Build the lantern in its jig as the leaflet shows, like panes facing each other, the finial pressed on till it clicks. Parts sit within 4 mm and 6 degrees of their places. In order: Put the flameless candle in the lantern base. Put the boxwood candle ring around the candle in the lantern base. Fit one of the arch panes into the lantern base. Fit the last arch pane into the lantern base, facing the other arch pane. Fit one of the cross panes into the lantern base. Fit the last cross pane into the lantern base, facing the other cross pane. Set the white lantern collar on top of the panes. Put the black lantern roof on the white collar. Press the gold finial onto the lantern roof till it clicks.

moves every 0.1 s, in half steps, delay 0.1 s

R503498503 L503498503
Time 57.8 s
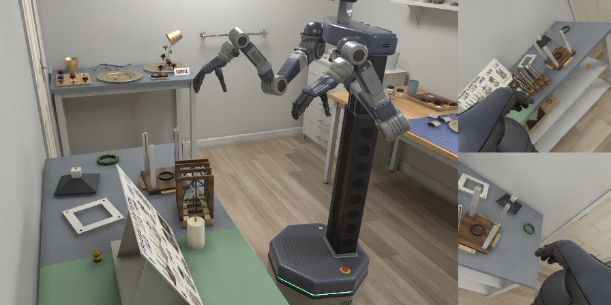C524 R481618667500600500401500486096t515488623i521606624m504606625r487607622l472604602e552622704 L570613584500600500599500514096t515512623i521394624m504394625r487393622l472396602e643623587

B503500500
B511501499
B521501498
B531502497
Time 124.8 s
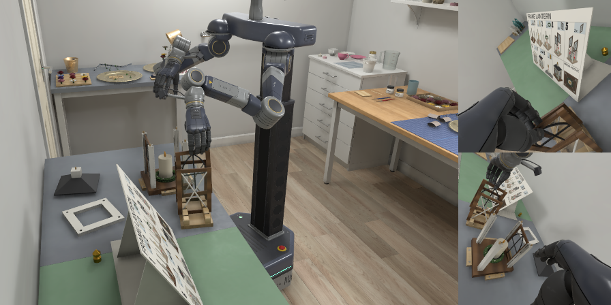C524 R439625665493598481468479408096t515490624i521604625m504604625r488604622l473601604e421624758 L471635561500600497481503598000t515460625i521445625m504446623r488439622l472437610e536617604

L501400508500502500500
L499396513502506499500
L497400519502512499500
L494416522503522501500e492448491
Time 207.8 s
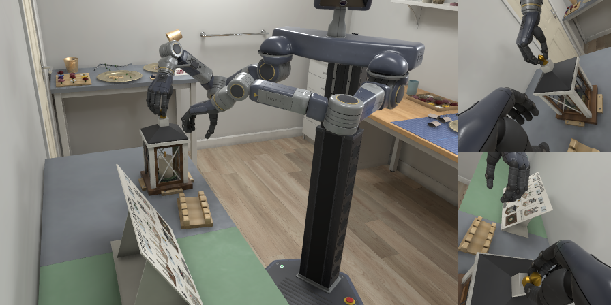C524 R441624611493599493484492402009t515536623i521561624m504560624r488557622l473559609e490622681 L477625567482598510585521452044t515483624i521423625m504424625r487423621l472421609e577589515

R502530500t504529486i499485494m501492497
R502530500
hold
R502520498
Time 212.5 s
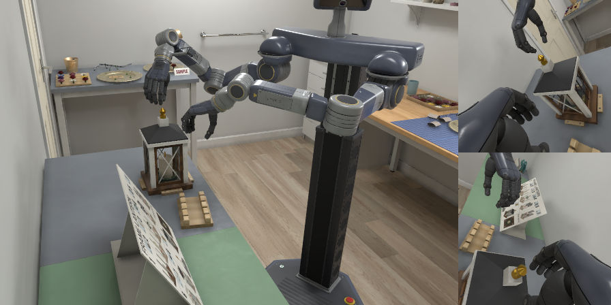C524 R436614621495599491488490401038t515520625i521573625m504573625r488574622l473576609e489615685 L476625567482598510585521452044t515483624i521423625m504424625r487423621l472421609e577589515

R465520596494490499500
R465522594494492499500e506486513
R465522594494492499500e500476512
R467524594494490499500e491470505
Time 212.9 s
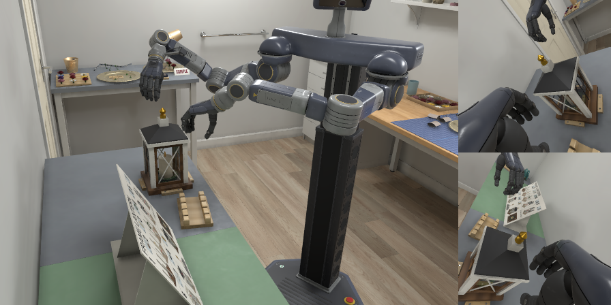C524 R428619642497599484494484401038t515520625i521573625m504573625r488574622l473576609e490612688 L476625567482598510585521452044t515483624i521423625m504424625r487423621l472421609e577589515

R468524589494490499500e484464498
R472520575496492499500
R481516553498496498500
R492508527500498500500
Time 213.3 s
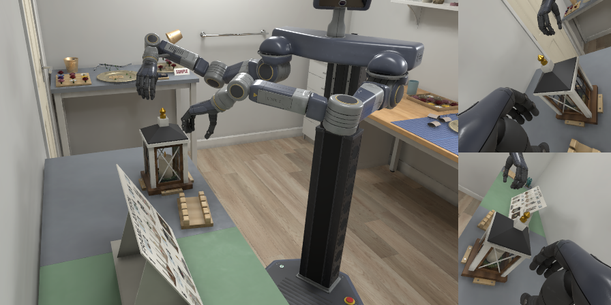C524 R421624660500598479501479402038t515520625i521573625m504573625r488574622l473576609e487605687 L476625567482598510585521452044t515483624i521423625m504424625r487423621l472421609e577589515

hold
hold
R504498499
hold
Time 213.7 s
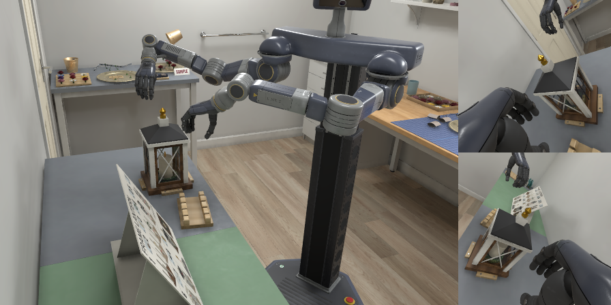C524 R420625662500598480501480402038t515520625i521573625m504573625r488574622l473576609e486604687 L476625567482598510585521452044t515483624i521423625m504424625r487423621l472421609e577589515

hold
hold
hold
hold
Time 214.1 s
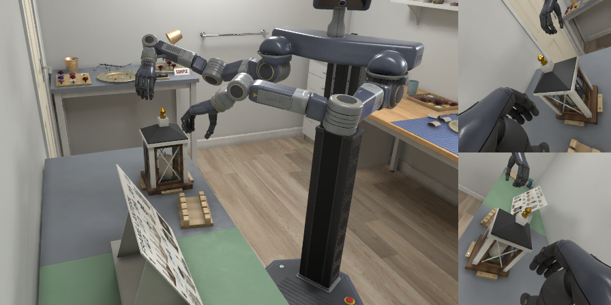C524 R420625662500598480501480402038t515520625i521573625m504573625r488574622l473576609e486604687 L476625567482598510585521452044t515483624i521423625m504424625r487423621l472421609e577589515

hold
hold
hold
hold
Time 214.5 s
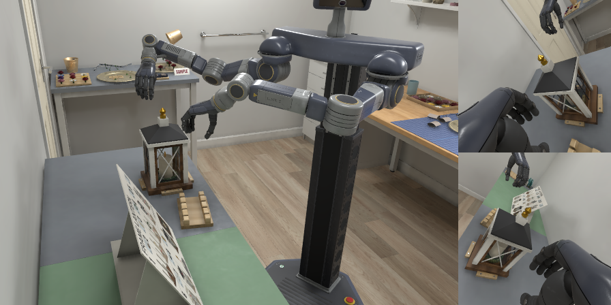C524 R420625662500598480501480402038t515520625i521573625m504573625r488574622l473576609e486604687 L476625567482598510585521452044t515483624i521423625m504424625r487423621l472421609e577589515

done
